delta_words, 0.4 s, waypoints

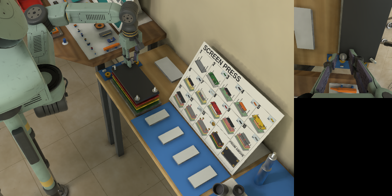R -73 1002 1053, 0 100 0, -81 0 -59, 33. Camera 1099, -1 77 64, 100 1 0

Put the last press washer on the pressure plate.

R left 1 up 18 away 3
